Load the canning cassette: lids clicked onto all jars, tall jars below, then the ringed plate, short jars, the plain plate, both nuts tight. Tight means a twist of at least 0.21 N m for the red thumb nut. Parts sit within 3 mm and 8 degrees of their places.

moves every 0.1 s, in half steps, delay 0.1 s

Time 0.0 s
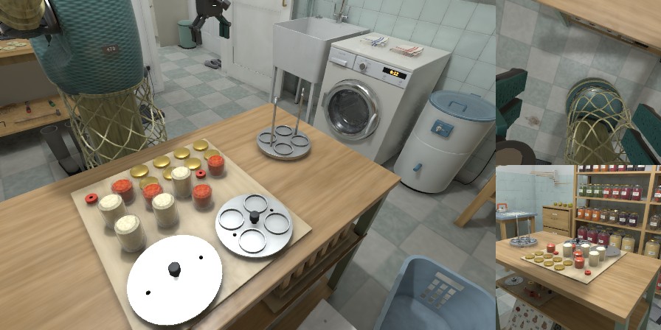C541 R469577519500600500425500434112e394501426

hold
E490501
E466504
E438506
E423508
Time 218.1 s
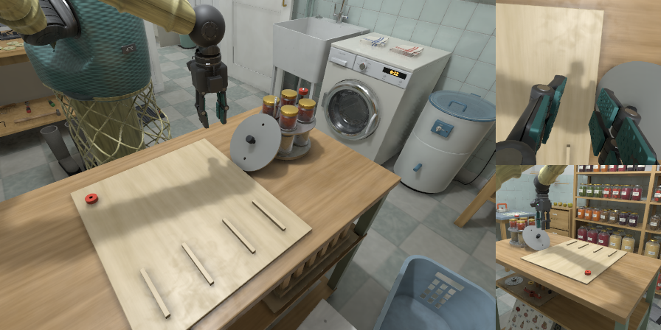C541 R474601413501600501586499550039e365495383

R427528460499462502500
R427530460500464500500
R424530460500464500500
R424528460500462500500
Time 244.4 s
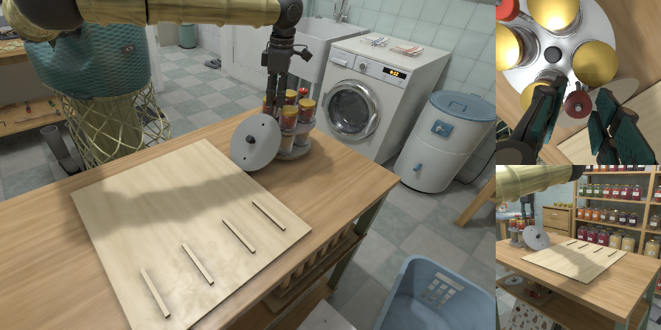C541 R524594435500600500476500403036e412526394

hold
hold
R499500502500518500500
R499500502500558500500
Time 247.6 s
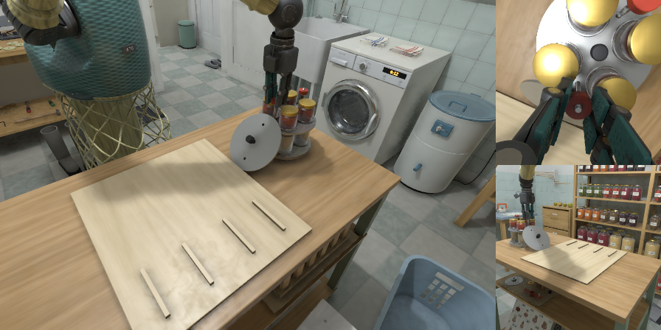C541 R525594436501600500571499429025e416483428

R498502499499508502500
hold
hold
R500500500500500500500
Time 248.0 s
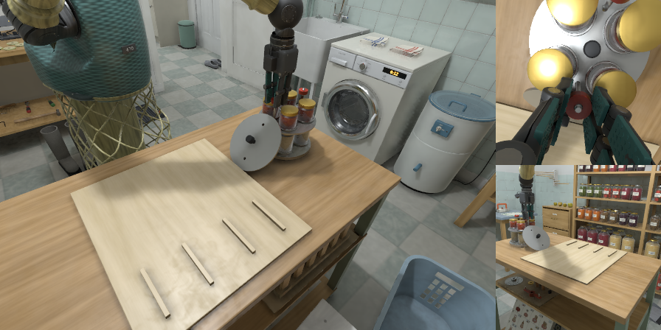C541 R525594436501600500565499424025e416482429

hold
hold
hold
R500500500500500500500
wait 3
R500500500500500500511
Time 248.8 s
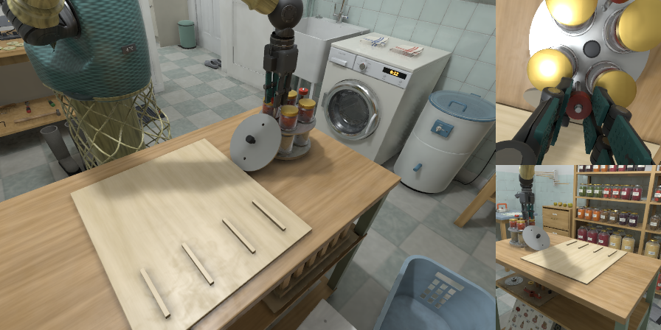C541 R525594436501600500564500423025e416482429

hold
hold
hold
R499500502500494500500
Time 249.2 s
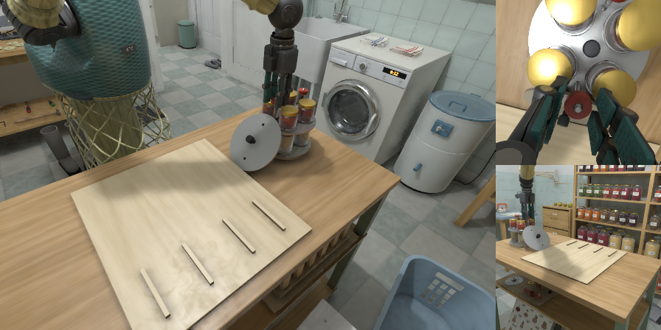C541 R525594435501600500564500423036e416482429

R499500502499458502500e493530455
R500500500499418502500
R500502494500400500500
R498502499500396500500
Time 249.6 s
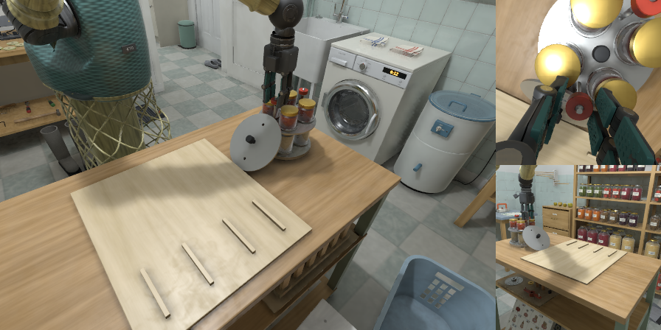C541 R525594435500600500589500455036e414489419

R499500504500396500500
R500500503500396500500
R500500500500396500500
R500500500500396500500
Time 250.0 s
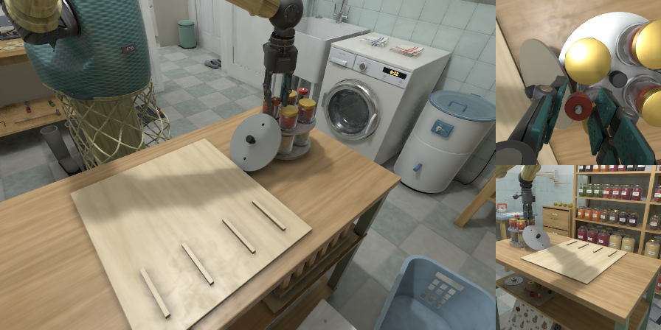C541 R524594435500600500595500532036e413497410

R500498500500396500500
R500500503500396500500
R502502501500396500500
R500500500500396500500
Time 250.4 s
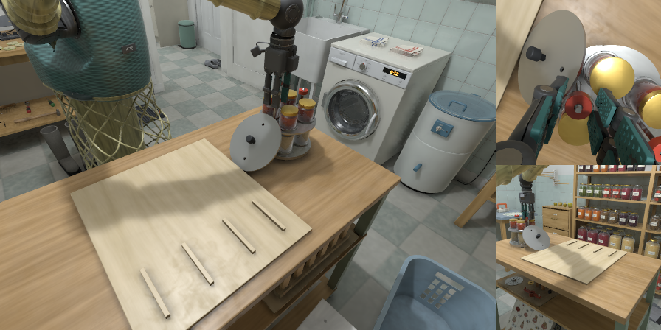C541 R524594435500600500544500590036e412505404

R499500502500396500500
R499498502500396500500
R500500500500396500500
R502500501500396500500
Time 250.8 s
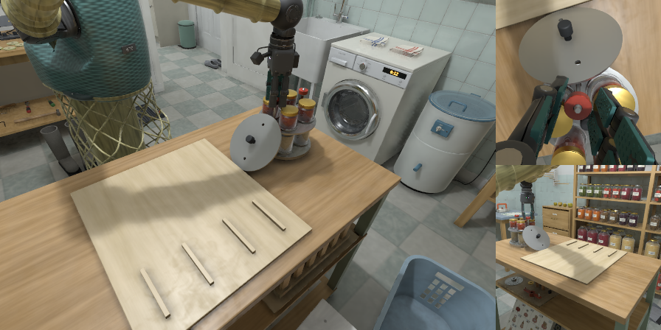C541 R524594435500600500468500595036e411512400

R502502501500396500500
R500500500498396499500
R499500502498398499500
R500498500499398502500
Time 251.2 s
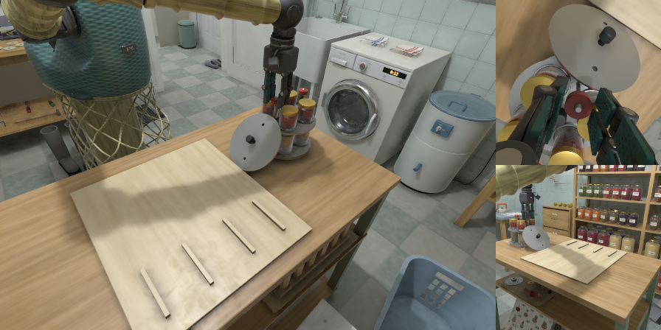C541 R524594435501600500410501544036e411518397

R502500501499396502500
R500502503500396500500
R499500502500396500500
R500498500500396500500
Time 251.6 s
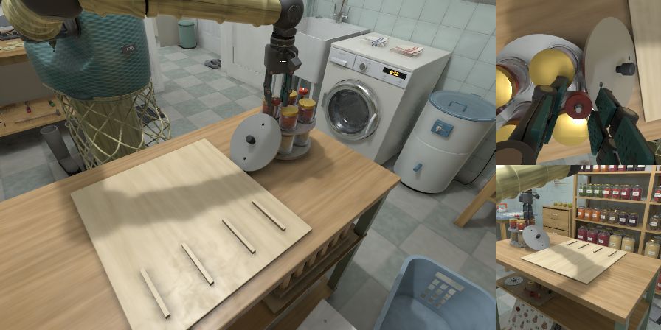C541 R524594436500600500405500468036e412523395

R500500500500396500500
R500500500498398499500
R500500500498414499500
R499498502500434500500
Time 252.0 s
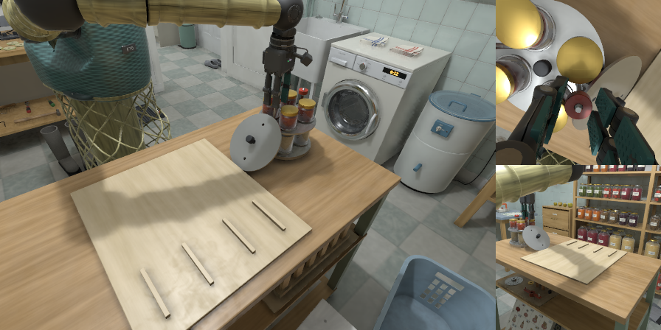C541 R524594435501600500454500411036e411527394

R499500502499462502500
hold
R502500501
R502500501500500500484
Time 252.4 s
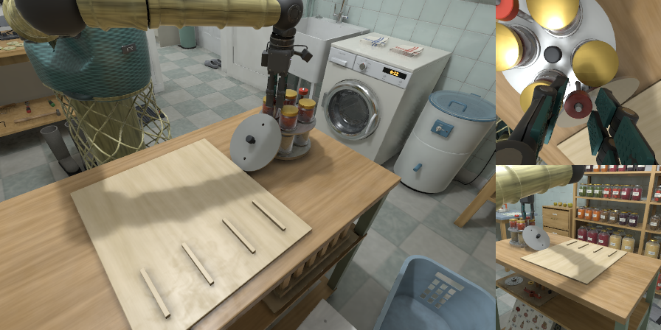C541 R524594435500600500476500403036e412528394

hold
hold
R500498500
hold
hold
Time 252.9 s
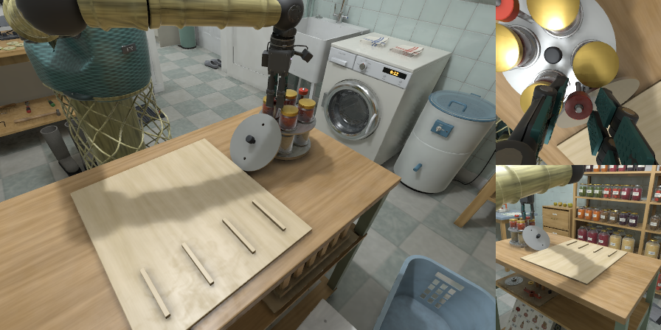C541 R524594435500600500476500403026e412528394

hold
hold
R499500502500506500500
R499500502500540500500
R499500502500580500500
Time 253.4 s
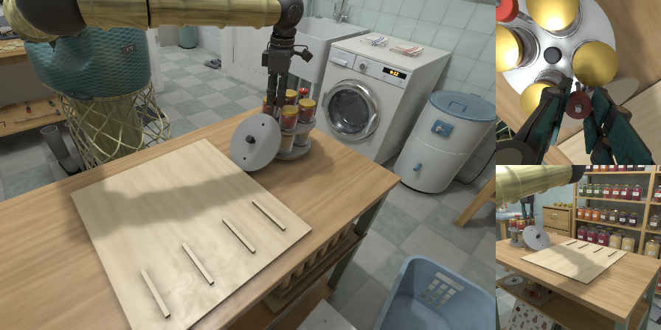C541 R524594435500600500471500404025e412527394

R499500502500600500500
R500500500501604498500
R499500502501604498500
R499500502501604498500
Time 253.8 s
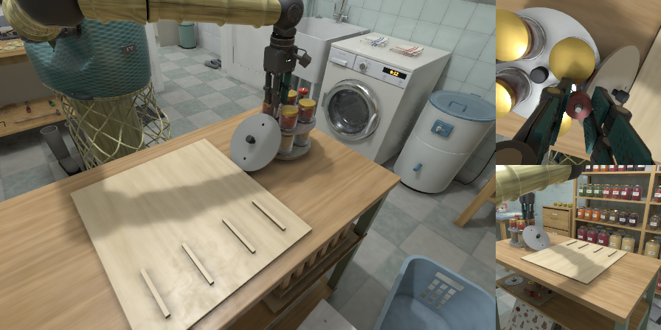C541 R524594435500600500414500449025e412523395

R499500502500604500500
R499500502500604500500
R499500502501604498500
R499500502501604498500
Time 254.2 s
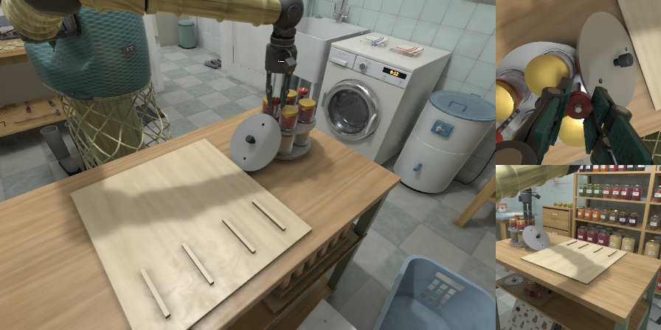C541 R524594435500600500403500525025e412518397

R499500502500604500500
R499500502500604500500
R499502502500604500500
R499502502500604500500
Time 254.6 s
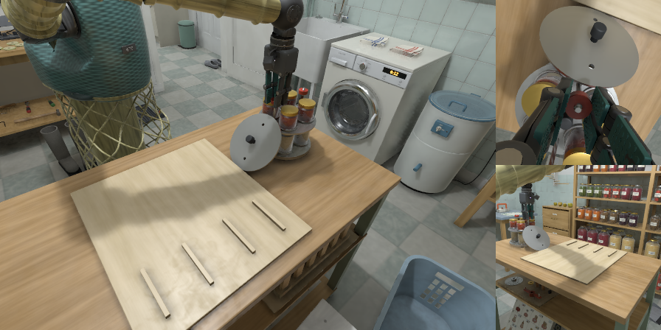C541 R524594435500600500449500586025e412512400

R499502502500604500500
R499502502500604500500
R499502502502604501500e502466523
R499502502503604500500
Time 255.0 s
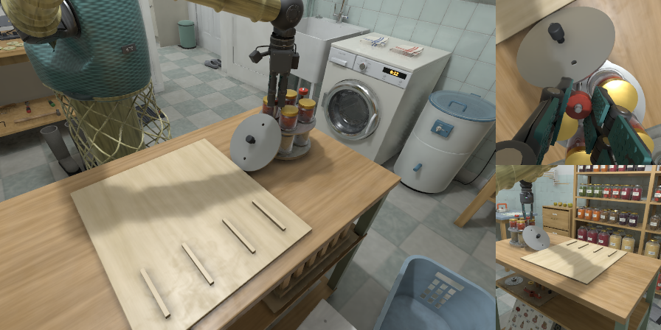C541 R524594435500600500525500597025e412505404

R499502502500604500500
R499502502500604500500
R499502502500604500500
R499502502500604500500
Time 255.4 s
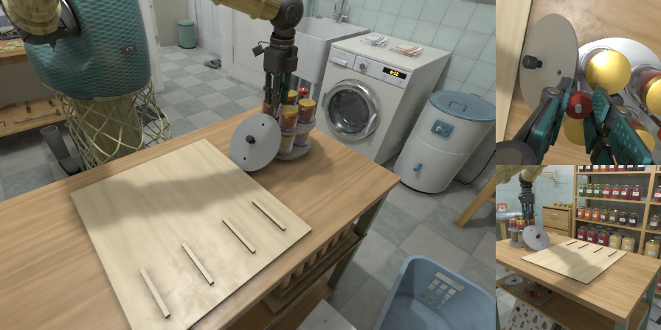C541 R525594435501600500586500551025e413498410

R499502502500604500500
R499502502500604500500
R500502500502604501500
R498502499502602501500
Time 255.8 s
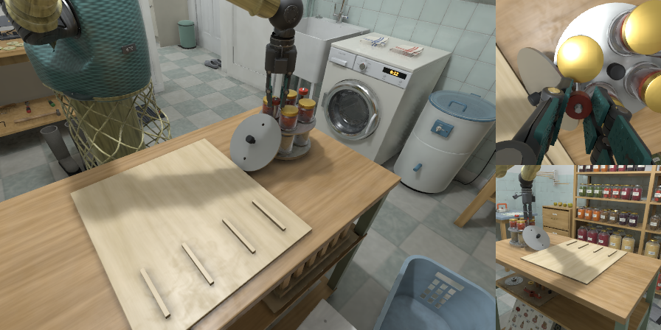C541 R525594435501600500597499475025e414491417

R498502499500586500500
R498502499499566502500e508474538
R500502500499538502500
hold
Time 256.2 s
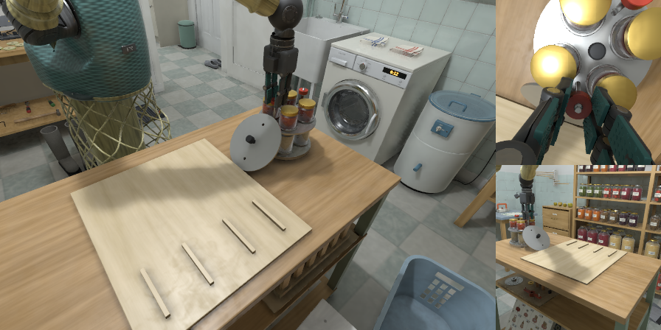C541 R525594435501600500567500426025e415486424

hold
R500500500500500500500
hold
hold
